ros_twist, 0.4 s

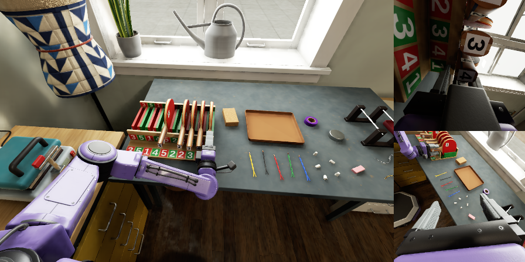R 446 -492 320, 53 60 -60, 85 -33 41, 94. L 600 57 86, 100 9 0, 0 0 100, 44. Camera 128 15 639, 67 13 -73, 20 -98 0

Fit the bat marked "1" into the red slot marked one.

right_twist: {linear: {x: 0.000, y: 0.000, z: 0.000}, angular: {x: 0.00, y: 0.00, z: 0.00}}
right_gripper: {position: 0.094}
left_twist: {linear: {x: 0.000, y: -0.001, z: 0.001}, angular: {x: 0.00, y: 0.00, z: 0.00}}
left_gripper: {position: 0.005}
